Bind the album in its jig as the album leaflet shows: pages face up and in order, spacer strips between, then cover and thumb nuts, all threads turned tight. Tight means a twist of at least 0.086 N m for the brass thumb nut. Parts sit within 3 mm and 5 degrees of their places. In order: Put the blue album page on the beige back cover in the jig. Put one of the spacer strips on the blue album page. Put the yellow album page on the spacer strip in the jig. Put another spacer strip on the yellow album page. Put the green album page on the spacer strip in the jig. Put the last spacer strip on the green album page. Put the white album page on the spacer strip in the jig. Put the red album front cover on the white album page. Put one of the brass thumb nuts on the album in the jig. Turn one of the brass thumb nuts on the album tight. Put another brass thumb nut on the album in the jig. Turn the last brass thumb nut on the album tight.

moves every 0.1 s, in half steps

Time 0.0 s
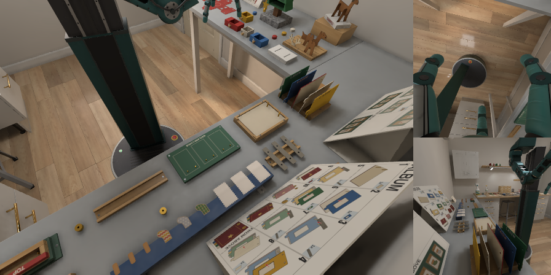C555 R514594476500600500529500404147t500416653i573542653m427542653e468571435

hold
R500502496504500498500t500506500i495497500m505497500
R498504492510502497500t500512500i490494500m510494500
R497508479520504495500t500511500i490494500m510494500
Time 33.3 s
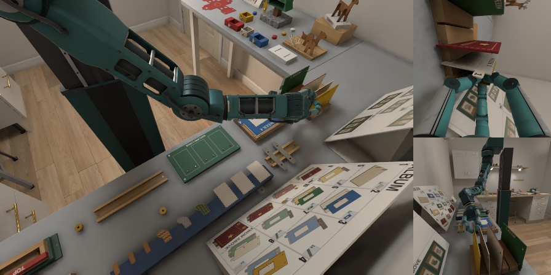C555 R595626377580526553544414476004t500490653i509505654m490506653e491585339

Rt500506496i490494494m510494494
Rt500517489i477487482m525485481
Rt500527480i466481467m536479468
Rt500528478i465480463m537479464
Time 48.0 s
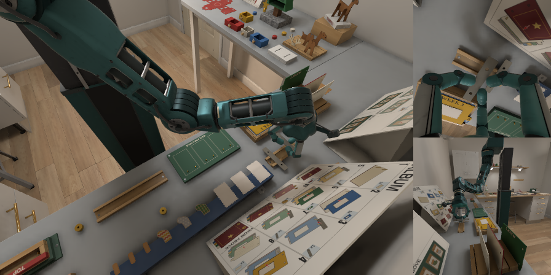C555 R565634338500600500417500444020t500478637i515509636m485509636e486589332

R500450596i500498499m500498500
R501458615500500500500i498499499m502499499
R499472621t500503498
R498488622502500499500
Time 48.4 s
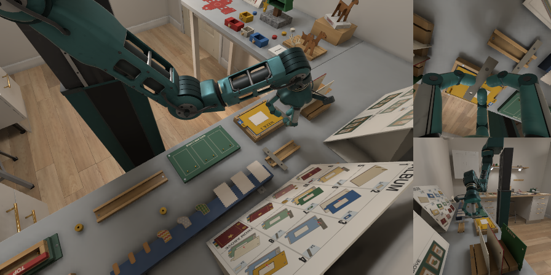C555 R565627362500600500417500444020t500478637i515509636m485509636e487588342

R494510610
R490534592500500500500
R491546563498500501500
R494540532
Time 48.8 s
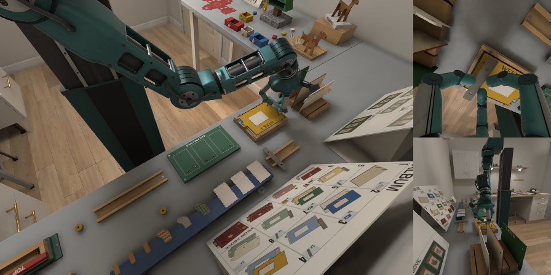C555 R564634379500600499417499444020t500478637i515509636m485509636e487587351

R497526513
hold
hold
hold
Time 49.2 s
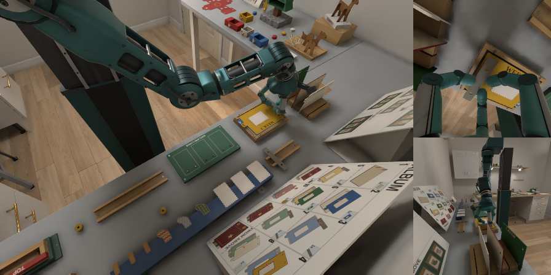C555 R563636380500600500417500444020t500478637i515509636m485509636e486587352

hold
R499506498
R499512498500498500500
R499516498
R499516498
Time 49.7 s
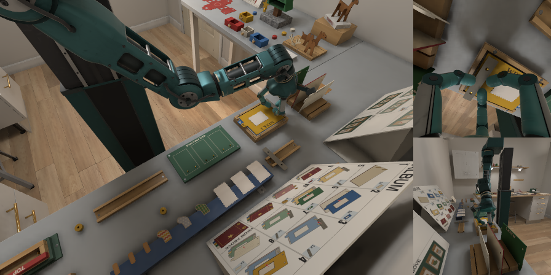C555 R563638379500600500418500443020t500478637i515509636m485509636e486588352

R499520498
R500520500
R500512500
hold
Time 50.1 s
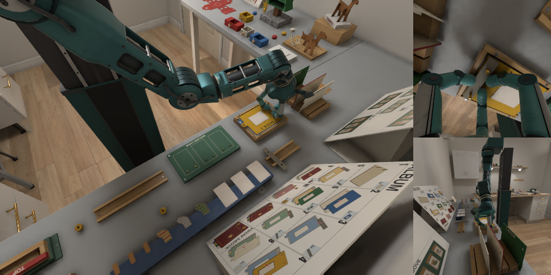C555 R563641379500600500418500443020t500479637i514508636m485508636e485588351

hold
hold
Rt500502499
Rt500499500i500500501m499500500
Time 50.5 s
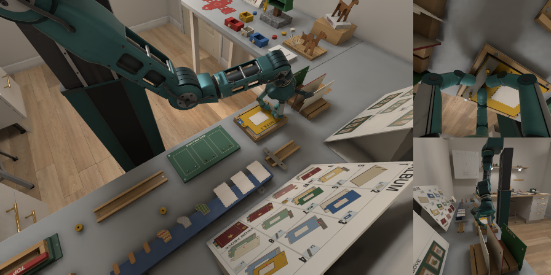C555 R563641379500600500418500443019t500479637i514508636m486508636e485588351

Ri501501500
Rt500498500i502501500m498501500
Rt500495500i507504500m494503500
Rt500491500i510506500m490506500
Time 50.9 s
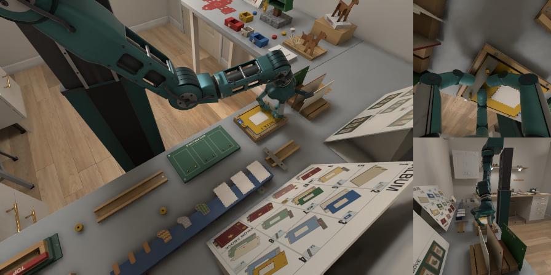C555 R563641379500600500418500443024t500476637i516509636m483510636e485588351

R500500500t500494500m491505501
Rt500498500
hold
Ri501501500
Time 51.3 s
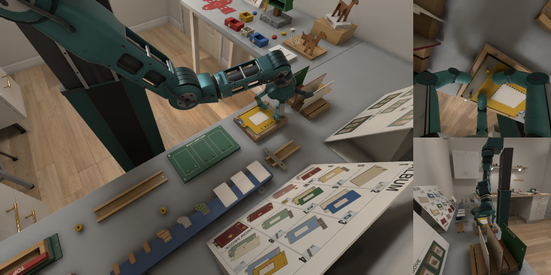C555 R563641379500600500418500443041t500471637i525514636m475514637e485588351

R500492500
R500480500
R499462498
R496444497
